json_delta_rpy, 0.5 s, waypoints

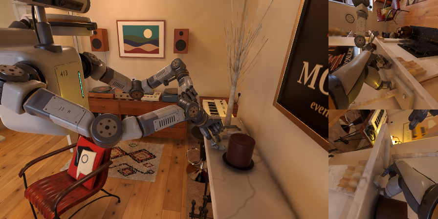R 641 55 22, 56 -14 -81, 26 96 1, 24, tips 15 19 124, 15 71 125, 6 45 64, -10 42 57, -22 42 51. L 545 187 117, 64 -18 -75, 26 96 0, 43, tips 15 -7 124, 15 -87 125, 6 -44 74, -10 -40 66, -21 -39 59. Camera 512 -558 408, -13 91 -39, 99 14 1

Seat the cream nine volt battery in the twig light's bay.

{"right": {"position": {"x": -51.9, "y": -24.4, "z": 56.6}, "rotation": {"roll": 0.0, "pitch": -0.1, "yaw": 0.0}, "grip": 0.39, "thumb": {"thumb_x": 0.9, "thumb_y": -7.6, "thumb_z": -0.1}, "index": {"index_x": 0.0, "index_y": 10.8, "index_z": 0.1}, "middle": {"middle_x": 0.0, "middle_y": -1.0, "middle_z": 9.7}, "ring": {"ring_x": 0.4, "ring_y": -1.8, "ring_z": 7.9}, "little": {"little_x": 1.4, "little_y": -2.7, "little_z": 8.0}}, "left": {"position": {"x": 2.1, "y": -6.3, "z": -1.6}, "rotation": {"roll": -0.4, "pitch": 0.0, "yaw": -0.3}, "thumb": {"thumb_x": 0.1, "thumb_y": -0.7, "thumb_z": -0.4}, "index": {"index_x": -0.5, "index_y": -0.5, "index_z": 0.1}, "middle": {"middle_x": 0.0, "middle_y": 0.0, "middle_z": 0.1}, "little": {"little_x": 0.3, "little_y": 0.0, "little_z": 0.1}}}
